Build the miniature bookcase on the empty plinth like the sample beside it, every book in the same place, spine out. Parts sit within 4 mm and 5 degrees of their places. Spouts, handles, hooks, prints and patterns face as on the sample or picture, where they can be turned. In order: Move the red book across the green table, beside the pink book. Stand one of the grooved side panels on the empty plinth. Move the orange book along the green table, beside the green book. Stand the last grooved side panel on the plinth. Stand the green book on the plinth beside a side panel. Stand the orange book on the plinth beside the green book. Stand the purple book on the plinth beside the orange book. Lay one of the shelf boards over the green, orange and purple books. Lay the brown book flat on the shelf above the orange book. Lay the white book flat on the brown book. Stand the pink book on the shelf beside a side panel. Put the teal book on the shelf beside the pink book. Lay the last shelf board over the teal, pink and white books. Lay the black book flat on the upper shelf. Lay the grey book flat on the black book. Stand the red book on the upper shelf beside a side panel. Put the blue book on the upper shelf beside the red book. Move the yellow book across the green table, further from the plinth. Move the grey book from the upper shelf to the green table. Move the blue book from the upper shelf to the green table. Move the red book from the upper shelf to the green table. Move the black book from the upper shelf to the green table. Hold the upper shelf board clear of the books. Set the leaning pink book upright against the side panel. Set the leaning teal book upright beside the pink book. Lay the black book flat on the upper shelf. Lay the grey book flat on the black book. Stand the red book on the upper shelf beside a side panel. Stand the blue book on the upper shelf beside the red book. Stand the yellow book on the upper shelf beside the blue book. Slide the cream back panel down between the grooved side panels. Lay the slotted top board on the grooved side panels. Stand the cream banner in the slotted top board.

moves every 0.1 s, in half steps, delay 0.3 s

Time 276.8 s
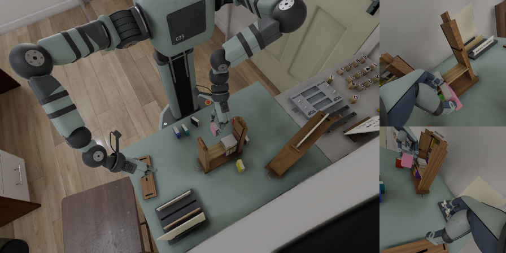C563 R445687305515595526589499454038t513505605i513573606m505537562r491534555e391594349 L509688341473595485455501589023t513486604i513437605m505463554r492465549e562606388

L485502447
L491512470498498499500
L497512489
hold
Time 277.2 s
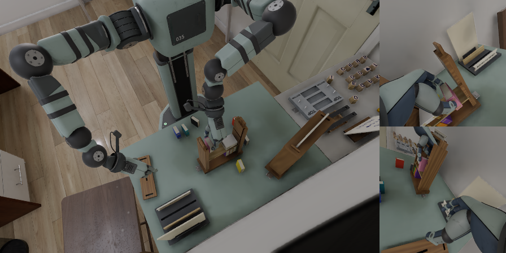C563 R445687305515595526589499454038t513505605i513573606m505537562r491534555e391594349 L503682322473595486454500589023t513486604i513437605m505463553r492465547e554604385

hold
hold
hold
hold
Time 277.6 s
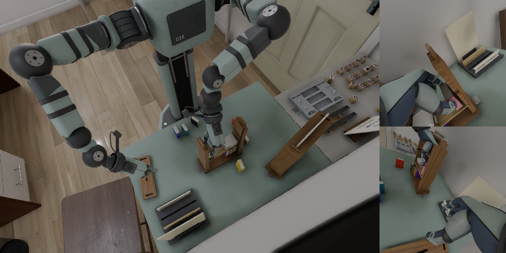C563 R445687305515595526589499454038t513505605i513573606m505537562r491534555e391594349 L502685320474595485454501589023t513486604i513437605m505462552r492464547e550606383

L500502500
L497506496501502503500
L496508498
L497508501
L499506502
hold
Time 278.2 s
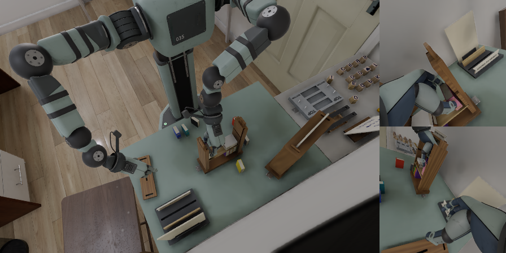C563 R445687305515595526589499454038t513505605i513573606m505537562r491534555e391594349 L502685319473595486454500589023t513486604i513437605m505462552r492464547e550607383

hold
R501498503
hold
hold
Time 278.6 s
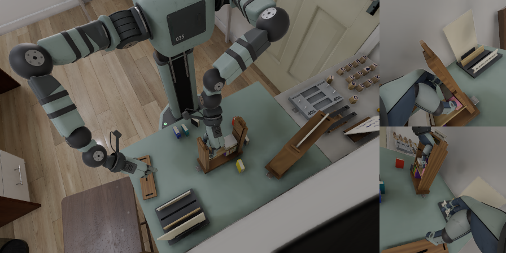C563 R445687305515595526589499454038t513505605i513573606m505537562r491534555e391594349 L501687319473595486454500589024t513486604i513437605m505462552r492464547e550608383

Lt501493499i501507499
Lt500501500i500501500
Li500499500
hold
Lt500501500i500499500
Li500499500
Lt500505500i500494500
Lt500508500i500491500m500501504r500501504
Lt500506500m500500505
Lm500500506r500501504
Lm500500505r500501505
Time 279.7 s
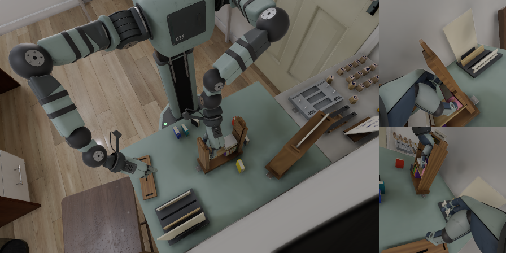C563 R445687305515595526589499454038t513505605i513573606m505537562r491534555e391594349 L501687318473595486454500589028t513489604i513434605m505462552r492464547e550608383

Lm500500504
R502498505498496499500 L501492503m500501504
R504500509497490496500 L503480504r500500502
R510504516495476493500 L509466509502502501500
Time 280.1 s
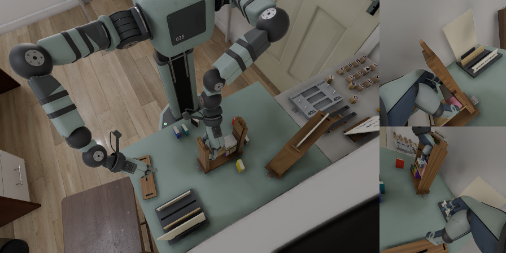C563 R445687305515595526589499454038t513505605i513573606m505537562r491534555e391594349 L501687318473595486454500589038t513495604i513427605m505463558r492465551e550608383

R516506526490460488500 L518454518504506500500
R523510534487448486500 L532440530507510499500
R524512540484440483500 L547428545509516500500e563454540
R527510543483436480500 L558418553511518501500e574452552
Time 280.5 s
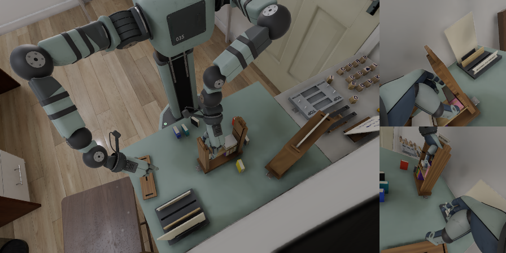C563 R445688306515595526591497459038t513505605i513573606m505537562r491534555e391594348 L502684319472595486455500589037t513495604i513427605m505464562r492466555e551606384

R527510543483436480500 L562414558513520500500e570450561
R527512543483434480500 L563416560513522500500e564454567
R526512545483434480500 L565418561513522500500e563462574
R527510543483436480500 L571432562512522499500
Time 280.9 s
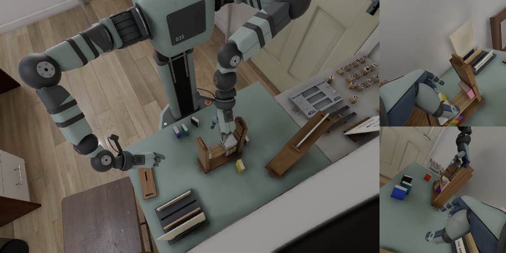C563 R451691314517596522598481507038t513505605i513573606m505537562r491534555e397598343 L511668328471596496465494593037t513495604i513427605m505464562r492466556e564595393

R526510545482436479500 L582448568507522499500
R528508546482436479500 L589472571503520499500
R529506549481434481500 L595500572496518498500
R529506549481436481500 L594526567491514500500e564550597
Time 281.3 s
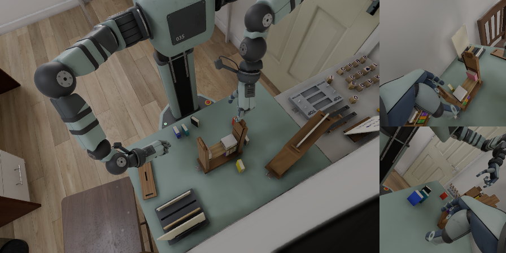C563 R456693322521596519582473550038t513505605i513573606m505537562r491534555e408600337 L523652339471596508478486597037t513495604i513427605m505464562r492466556e579586409

R530506550482436479500 L590548561487512500500e559568599
R529504552482436479500 L588560557487510500500e546572601
R529504553482436479500 L587564554487508500500
R530502554482436479500e601476519 L589564554489508499500
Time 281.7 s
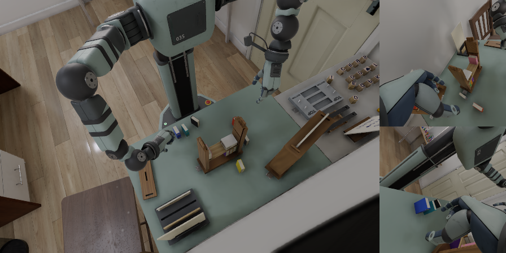C563 R463696333527595517537473589038t513505605i513573606m505537562r491534555e425598333 L546650356474596511494487599037t513495604i513427605m505464562r492466556e594591432

R530502554482436479500 L589562554491508500500
R526510550482440479500e619492540 L592558553493508501500
R522522543485448481500e645520555 L595556552496508503500
R516526529490464488500e628544553 L593554551498510504500
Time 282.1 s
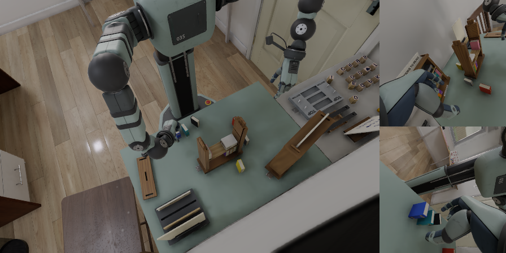C563 R471697345533592519486485598038t513505605i513573606m505537562r491534555e446592335 L565664368474597503501497600037t513495604i513427605m505464562r492466556e601606454

R508526515495480493500e574544532 L594552549499510502500
R502520505e527528509 L585546544502508501500
L571538537502508501500
R496502500 L557528530502506501500
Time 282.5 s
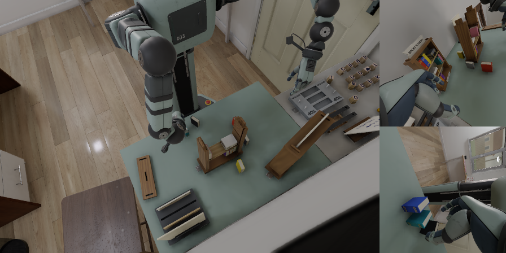C563 R476701354537590523450499586038t513505605i513573606m505537562r491534555e474595346 L586677379472596501507501600037t513495604i513427605m505464562r492466556e600615469

L536516521502504501500
L519508512
L506502505
hold
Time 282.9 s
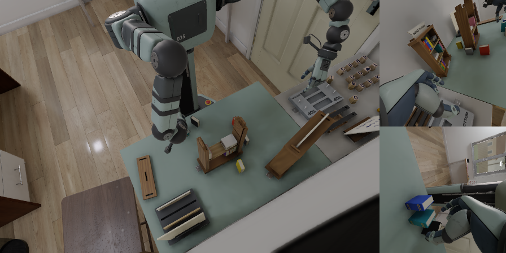C563 R476704355538590523447500585038t513505605i513573606m505537562r491534555e478599348 L603686388470595504513500599037t513495604i513427605m505464562r492466556e600617471

L496498500
hold
hold
R497500501
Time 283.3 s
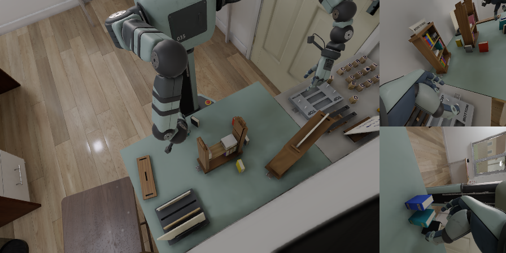C563 R477704355538590523447500585038t513505605i513573606m505537562r491534555e478599347 L606687389470595505514500599037t513495604i513427605m505464562r492466556e600617470

R496500500 L496498500
R494500499
L496496500
hold
hold
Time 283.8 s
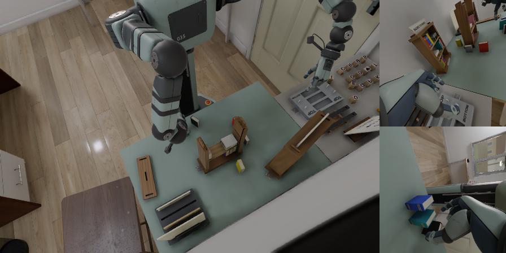C563 R476704355538590523447500585038t513505605i513573606m505537562r491534555e478599347 L605687389470595505514500599037t513495604i513427605m505464562r492466556e600617470

R499506502
R499514502500498500500
R497524501
R497530501e504534493
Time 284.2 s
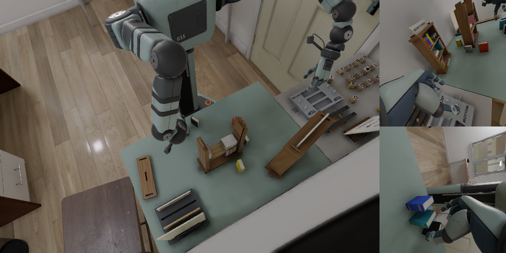C563 R476704354538590523447500585038t513505605i513573606m505537562r491534555e478599347 L605687389470595505514500599037t513495604i513427605m505464562r492466556e600617470

R497526501e506530497
R496518503
R496508503
hold
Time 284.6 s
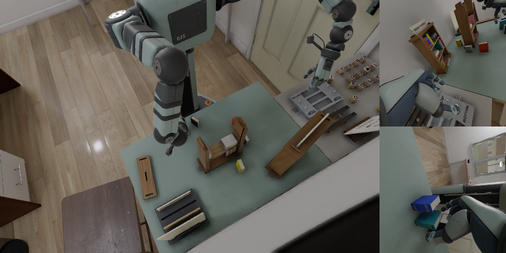C563 R476709355537590524446500584038t513505605i513573606m505537562r491534555e478604346 L605687389470595504514500599037t513495604i513427605m505464562r492466556e600617470

hold
Rt500501500i500499500
Rt500504500i500496500
hold
Rt500504500i500496500
Rt500503500i500495500
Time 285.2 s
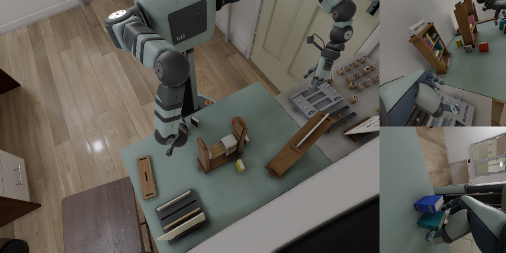C563 R476711355537590523446500584038t513505605i513573606m505537562r491534555e479606346 L605687389470595504514500599037t513495604i513427605m505464562r492466556e600617470

R497500501t500503500
Rt500504500i500495500
Rt500504500i500495500
Rt500504500i500495500
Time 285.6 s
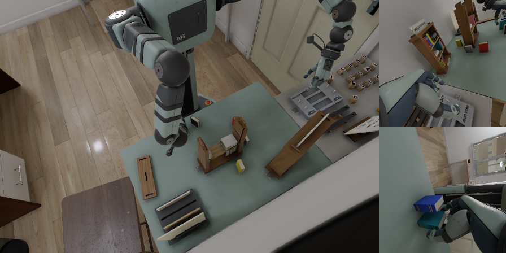C563 R476711355537590523446500584031t513509605i513568606m505537562r491534555e479606346 L605687389470595504514500599037t513495604i513427605m505464562r492466556e600617470

Rt500499500i500499500
Rt500505499i500495499m500500499
Rt501510499i501490498m500500497r500500498
Rt501514498i501487497
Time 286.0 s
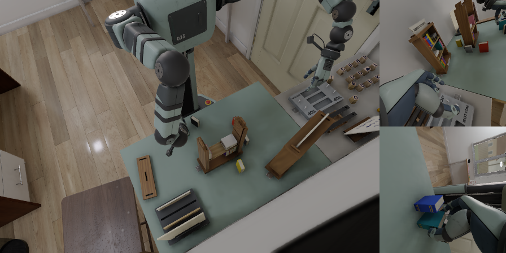C563 R476711355537590523446500584026t513512605i513563606m505537562r491534555e479606346 L605687389470595504514500599037t513495604i513427605m505464562r492466556e600617470

Rm500500497r500500497
R497498501t500514498i501487498m500500497
R499486502r500500498
R500474500497504501500m500500497r500500498
R506466497492520511500i502487497r500500498
R513464493487538520500
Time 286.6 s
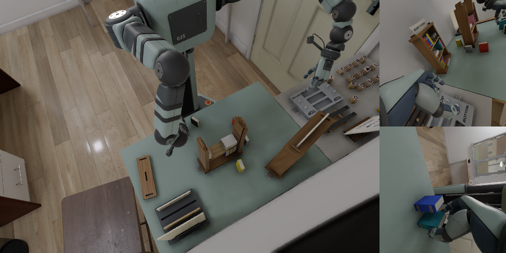C563 R476711355537590524447500584024t513513605i513562605m505537558r491534552e479606346 L605687389470595505514500599037t513495604i513427605m505464562r492466556e600617470

R519466490483552525500m500500498r500501498
R523472487478560529500e493444519
R524474488477562531500e478436516
R524474488479562532500m500501498r500501498e471438512
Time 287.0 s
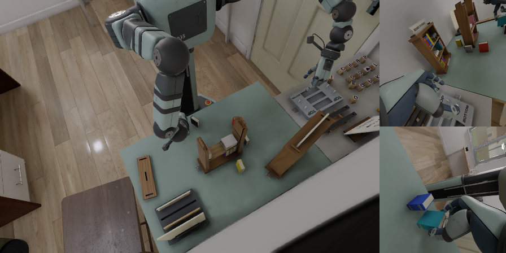C563 R478704353531595510464502593024t512513605i513562605m505537556r491534550e479598349 L605687389470595504514500599037t513495604i513427605m505464562r492466556e600617470

R524474485479562532500e480448517
R524474483477562531500e484456518
R526474484478562529500e494466524
R527474483478564529500e500474522
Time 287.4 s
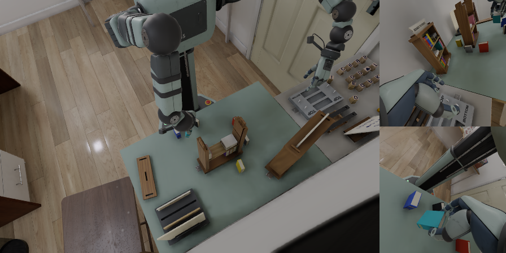C563 R483698349506599484509516598024t512513605i513562605m505538553r491535548e475585353 L605687389470595504514500599037t513495604i513427605m505464562r492466556e600617470

R525478482478564525500e500480518 L497498501
R526478480475566521500e504484518
R525478479477568517500e499488511
R523478478477568513500t502514498r500501499e500492509
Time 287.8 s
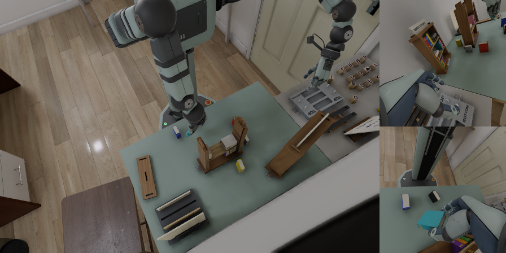C563 R489693345473592473547537580024t512513605i513562605m505538553r491536547e474576358 L605687389470595504514500599037t513495604i513427605m505464562r492466556e600617470

R522480475473568508500e506492514
R522482475471568503500e503494511
R521482477471568496500e496496503
R519482476469566490500e501494507
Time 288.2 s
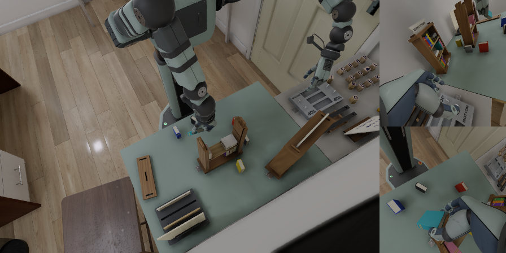C563 R494688340449583477573556540024t513513605i513562605m505538553r491536547e473573361 L605687389470595505514499599037t513495604i513427605m505464562r492466556e600617470

R517486475467562485500
R517488477465560481500e508498511
R516488479463558476500e506502505
R514488478462556473500e511508501
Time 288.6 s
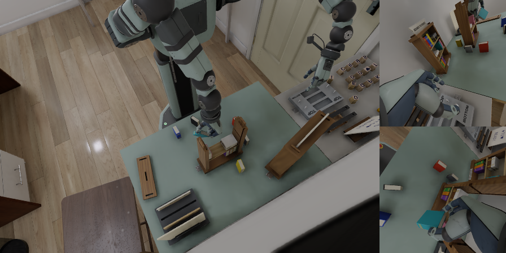C563 R499684334443581487582555486024t513513605i513562605m505538553r491537546e473571363 L605687389470595504514500599037t513495604i513427605m505464562r492466556e600617470

R514490478461556475500e513522489
R514494478461554475500e519536481
R513500475463550476500e524546476
R509506475470542480500e525556470
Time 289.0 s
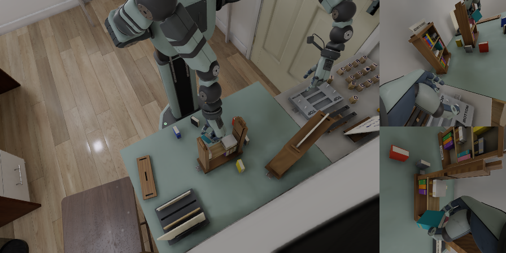C563 R503682329452587486573530439024t513513605i513562605m505538553r491537546e475571364 L605687389470595504514500599037t513495604i513427605m505464562r492466556e600617470

R499514479481528488500e514552469
R494518486491512495500e507536479
R493514492
hold
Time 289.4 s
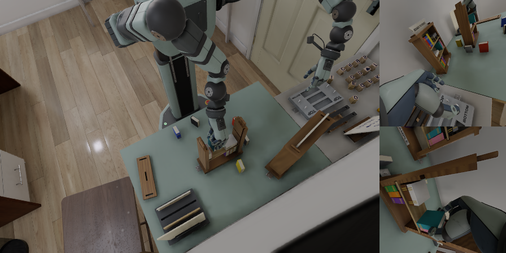C563 R506683324461590480550502413024t513513605i513562605m505538553r491537546e478580359 L605687389470595504514500599037t513495604i513427605m505464562r492466556e600617470

hold
hold
hold
hold
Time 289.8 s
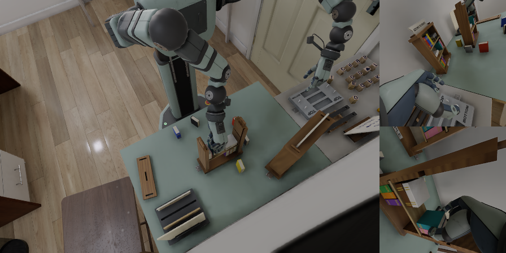C563 R506685322462590479547500412024t513513605i513562605m505538553r491537546e479584356 L605687389470595505514500599037t513495604i513427605m505464562r492466556e600617470

R493502496
R490504493500502500500
R490508493
R492510494
R495508497
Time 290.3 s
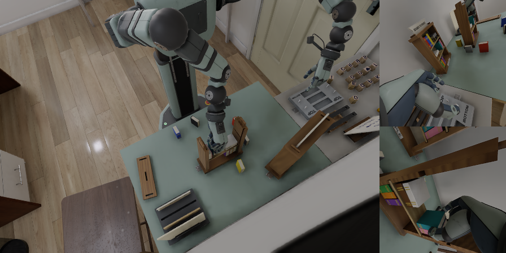C563 R506685322462590479547500412024t513513605i513562605m505538553r491537546e479585356 L605687389470595504513500599037t513495604i513427605m505464562r492466556e600617470

R497502501
hold
hold
hold
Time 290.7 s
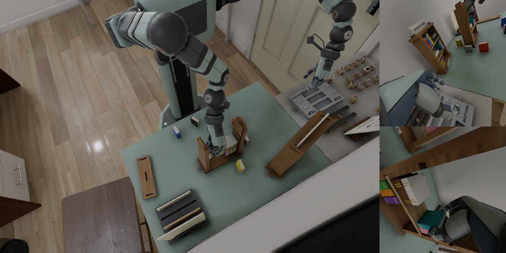C563 R504687320461590479546500411024t513513605i513562605m505538553r491537546e479586355 L605687389470595504514500599037t513495604i513427605m505464562r492466556e600617470

Rt501507499i500494499
Rt501500500i500500501
Rt500499500i500501500
Rt500499500
Rt500499500i500500499
Rt500499500i500501500
Rt500495500i500505500
Rt500493500i500510500m500499504r500499504
Rm500500505r500497505
Rt500497500m500500505r500499505
